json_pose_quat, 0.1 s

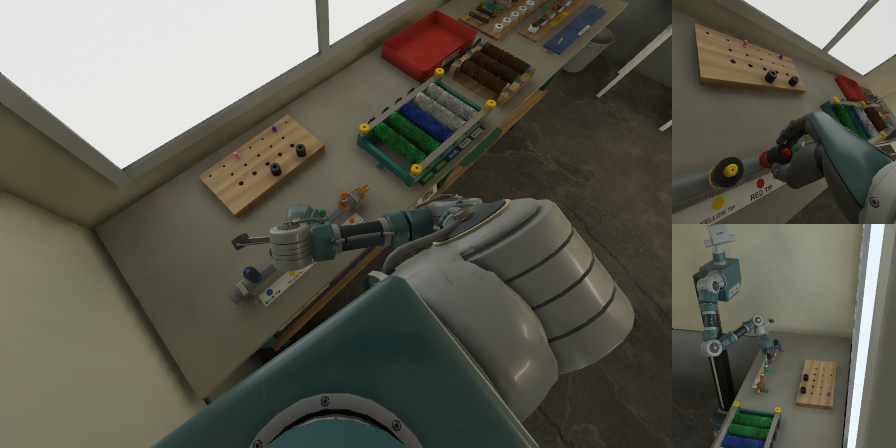R 371 -106 112, 1 -1 -100, 83 -56 1, 28, tips 15 26 124, 24 69 126, 6 69 126, -10 43 56, -22 42 51. Base. Head -34 66. Camera 101 -38 752, 33 -23 -91, -57 -82 0
{"arm": {"position": [0.371, -0.106, 0.112], "rotation": [0.005, 0.883, 0.470, 0.002], "gripper": 0.028, "thumb": [0.015, 0.026, 0.124], "index": [0.024, 0.069, 0.126], "middle": [0.006, 0.069, 0.126], "ring": [-0.010, 0.043, 0.056], "little": [-0.022, 0.042, 0.051]}, "base": [0.000, 0.000, 0.000], "head": [-0.602, 1.151]}

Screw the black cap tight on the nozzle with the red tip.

{"arm": {"position": [0.370, -0.106, 0.111], "rotation": [0.006, 0.877, 0.481, -0.002], "gripper": 0.031, "thumb": [0.015, 0.025, 0.125], "index": [0.024, 0.070, 0.126], "middle": [0.006, 0.070, 0.126], "little": [-0.021, 0.041, 0.051]}}
